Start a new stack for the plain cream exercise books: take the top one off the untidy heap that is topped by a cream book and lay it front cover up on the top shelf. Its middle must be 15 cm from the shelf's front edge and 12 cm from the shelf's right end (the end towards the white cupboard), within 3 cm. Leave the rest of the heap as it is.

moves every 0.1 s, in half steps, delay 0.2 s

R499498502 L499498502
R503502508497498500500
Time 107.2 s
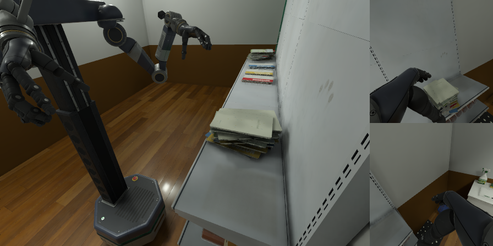C532 R441528327565576497498498400096t515488623i521606624m504606625r487607622l472604602e347520318 L507531441504581442423540550096t515512623i521394624m504394625r487393622l472396602e456569506

R514508517496494502500
R529518533492488503500 L497500503
R546528551486482507500e567482484
R560532563482476508500e584476483
R564534566481474510500e594478486
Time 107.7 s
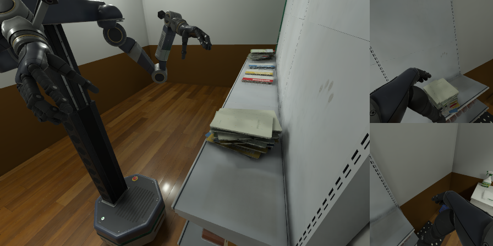C532 R446531332564577497505493400096t515488623i521606624m504606625r487607622l472604602e351519317 L507531441504581442423540550096t515512623i521394624m504394625r487393622l472396602e456569506

R566538568481474510500e605484496
R564538569481474507500e606486503 Le503500500
R564536569481474507500e606486510
R564536569482474508500e603490518
R563538568481474510500e597496523
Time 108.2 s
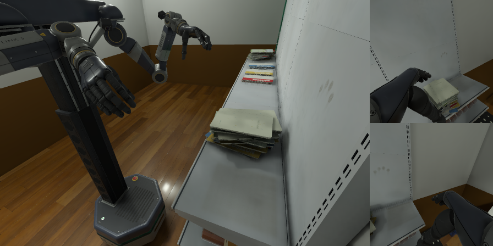C532 R464542350557582497530476408096t515488623i521606624m504606625r487607622l472604602e378514314 L507531442504581442423540550096t515512623i521394624m504394625r487393622l472396602e456569506

R563538568481474510500e593500531
R563538568482474508500e586500538
R564536569482474508500e581500541
R564536566482474508500e575502544
R563538568482474508500e570504548
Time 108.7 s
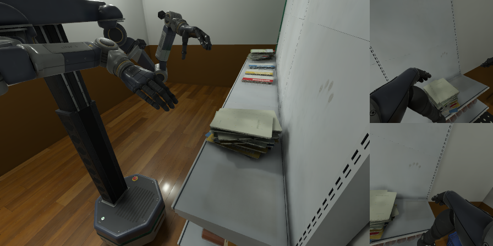C532 R483553369550586495554464424096t515488623i521606624m504606625r487607622l472604602e404512322 L507531442504581442423540550096t515512623i521394624m504394625r487393622l472396602e456569506

R563536568481474507500e567502554
R564536566481474507500e559508554
R564536566482474508500e555508559
R564538566482474508500e552506562
R564540564482476508500e548508563
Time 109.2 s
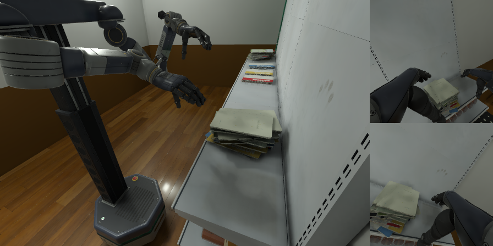C532 R503565390544589490575458450096t515488623i521606624m504606625r487607622l472604602e427513340 L507531442504581442423540550096t515512623i521394624m504394625r487393622l472396602e457569506

R565544559482476508500e539516558
R564548545486480507500e532520555
R561552527490484505500
R549548508495490503500
R531536495
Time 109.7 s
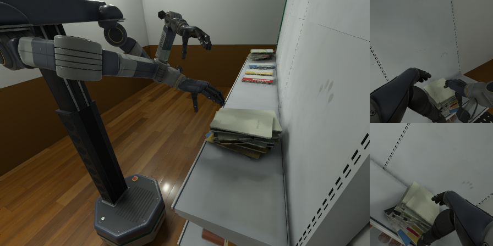C532 R520577403539591485586458471096t515488623i521606624m504606625r487607622l472604602e437516353 L507531442504581442423540550096t515512623i521394624m504394625r487393622l472396602e456569506

R515520492
R502506494501500498500
hold
hold
hold
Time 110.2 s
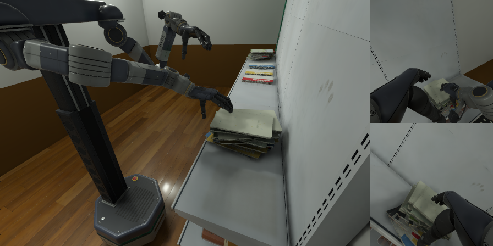C532 R527584404539591485587458475096t515488623i521606624m504606625r487607622l472604602e439521359 L507531442504581442423540550096t515512623i521394624m504394625r487393622l472396602e456569506

hold
hold
R495498496
hold
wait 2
R505502494
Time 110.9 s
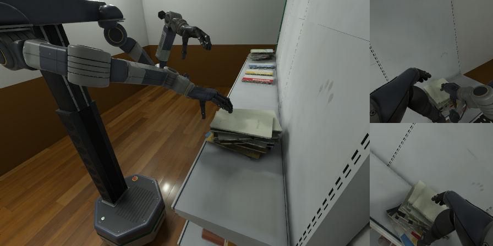C532 R526584403539591485587458475096t515488623i521606624m504606625r487607622l472604602e438521358 L507531442504581442423540550096t515512623i521394624m504394625r487393622l472396602e456569506

R515508489
R518518489e504506511
R518524489
R509524492
R500518497
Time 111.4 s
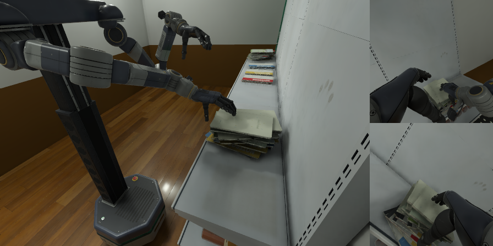C532 R530587401539591485587458475096t515488623i521606624m504606625r487607622l472604602e439522359 L507531442504581442423540550096t515512623i521394624m504394625r487393622l472396602e456569506

R497508500
hold
hold
hold
R496536499
R494566500m500498501e500536518
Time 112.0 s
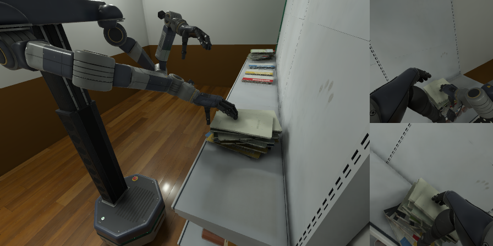C532 R531590401540590484587457475096t515488623i521607624m504607625r487607622l472604602e439525361 L507531442504581442423540550096t515512623i521394624m504394625r487393622l472396602e456569506

R486560501i500497501
R480548504i501492503m501490503
R471538512i501487505m501484504r500493502
R459530517i501483507m501480505r500490503
R448522523i501480508m501476506r500488504
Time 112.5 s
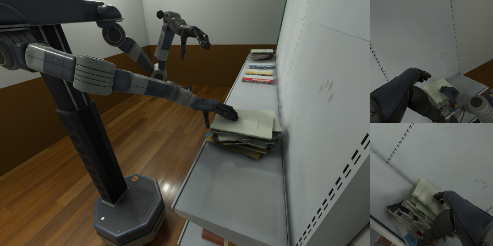C532 R530594401545588482584452475096t515488623i521617619m504619621r487614619l472604602e439529362 L506531442505581442423540550096t515512623i521394624m504394625r487393622l472396602e456569506

R444516525i501478509m501474506r500487504e498496493
R452512522i501478508m501473505r500487504
R464504517i500479507m501475504
R478480510i500482505m501477503 L503500497
R489458504e501464487
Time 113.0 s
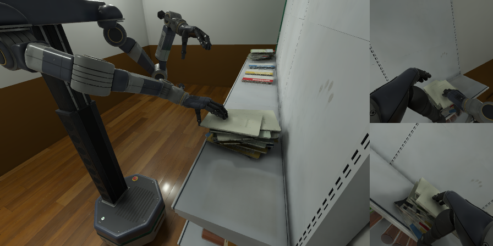C532 R521592405545588483584452475096t515488623i521608623m504611624r487605622l472604602e438527360 L506531442505581442423540550096t515512623i521394624m504394625r487393622l472396602e456570506

R494466500i500493502r500504499e499470489
Ri500503499m500505499r500506498 L494498500
R493494499i500513497m499515499r500506498
Ri500514496m499516498
Ri500510497
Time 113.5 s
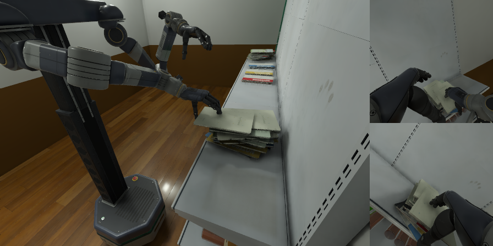C532 R519586407540590485587458475088t515488623i521591628m505590627r487603622l472604602e438522357 L507531442504581442423540550096t515512623i521394624m504394625r487393622l472396602e456569506

Rm500504499
Ri500504499
hold
R497498500498500499500t500506501i500499500m500498500r500497500l500498501 L496498499
R494498498498500493500t500515502i500489501m500489500r500488500l500492504
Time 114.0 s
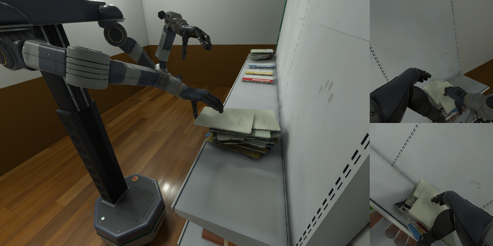C532 R518586407539591485587458475096t515488623i521603625m504606625r487606621l472604602e438522357 L507531442504581442423540550096t515512623i521394624m504394625r487393622l472396602e456569506

R490500496498498487500t500515501i500486501m500488500r500487500l500492504
R487502497495498482500t500512500i500489500m500488500r500487500
R484504497494498476500t500510500i500490500m500488500r500487500l501494503
R484502497495498475500t500512500i500490500m500488500r500487500l501487503
R484502494495498475500t500513500i500490500m500488500r500488500l500482502e499516504
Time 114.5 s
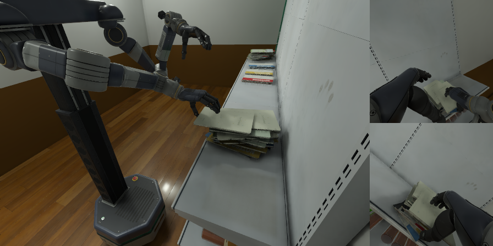C532 R517586406547586483583450477073t515504625i521590626m504594625r487592621l472596606e437524357 L507531442504581442423540550096t515512623i521394624m504394625r487393622l472396602e456569506

R486502495493498475500t500511500i500489500m500488500r500488500l500486501
R487502497493498475500t500509500i500488500m500488500r500488500l500489500
R490502494495498475500t500509500i500489500m500488500r500493500l500495500
R490504494495498475500t500503500m500495500r500495500l500496500
R490504494494498473500t500504500m500496500l500495500
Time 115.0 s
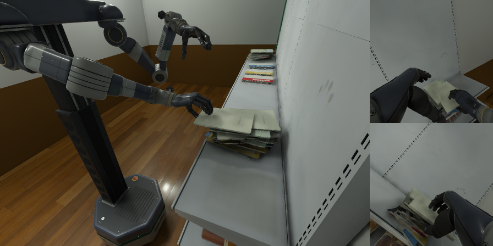C532 R515586405567572479569430482038t515521625i521574626m504574626r487572621l472576609e437529357 L507531442504581442423540550096t515512623i521394624m504394625r487393622l472396602e456569506

R490504494493498475500t500504499i500496499m500498499r500498500l500496500
R491502492494498476500t500502500i500499500m500498500l500499500
R492502493495498475500l500499500e489536506
R492504493494498473500i500501500e482546503
R492504491494498473500e479548503
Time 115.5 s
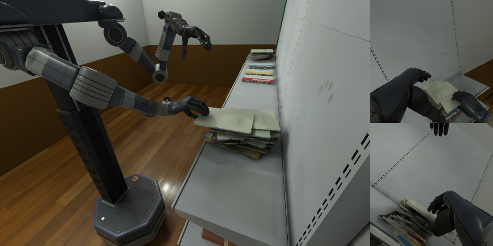C532 R513586403582552477551415487023t515528624i521565625m504566625r487567621l472569609e435536360 L507531442504581442423540550096t515512623i521394624m504394625r487393622l472396602e456569506

R494502492495498475500e479546506
R494504492495498475500e479544509
R494504492496498478500e482536511
R494502495495498482500e487530512
R494500498496500489500
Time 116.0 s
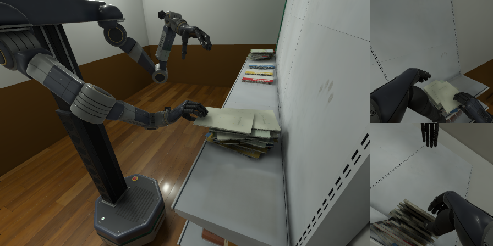C532 R513586402593530477529404493024t515527625i521566625m504566626r487567621l472569609e430549361 L507531442504581442423540550096t515512623i521394624m504394625r487393622l472396602e456569506

hold
hold
Rt500504500i500497500m500497500r500498500l500497500
Rt500506500i500495500m500495500r500495500l500495500
Rt500506500i500495500m500494500l500494500
